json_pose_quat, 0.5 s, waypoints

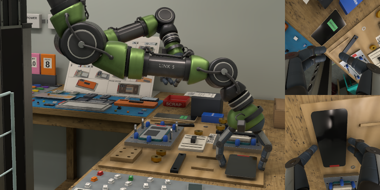R 638 -86 22, -1 0 -100, -100 0 1, 79, tips 0 -49 145, 12 47 147, -12 47 147. L 366 341 129, 0 0 -100, 68 -73 0, 28, tips 0 23 129, 12 -22 130, -12 -22 130. Base. Camera 669 -1224 411, -25 95 -20, 97 26 3
{"right": {"position": [0.638, -0.086, 0.022], "rotation": [0.004, 0.706, -0.708, -0.005], "gripper": 0.079, "thumb": [0.000, -0.049, 0.145], "index": [0.012, 0.047, 0.147], "middle": [-0.012, 0.047, 0.147]}, "left": {"position": [0.366, 0.341, 0.129], "rotation": [0.001, 0.931, 0.366, 0.000], "gripper": 0.028, "thumb": [0.000, 0.023, 0.129], "index": [0.012, -0.022, 0.130], "middle": [-0.012, -0.022, 0.130]}, "base": [0.000, 0.000, 0.000]}

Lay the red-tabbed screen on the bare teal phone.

{"right": {"gripper": 0.055, "thumb": [0.000, -0.041, 0.145], "index": [0.012, 0.040, 0.146], "middle": [-0.012, 0.040, 0.146]}, "left": {"gripper": 0.029, "index": [0.012, -0.023, 0.131], "middle": [-0.012, -0.023, 0.131]}}
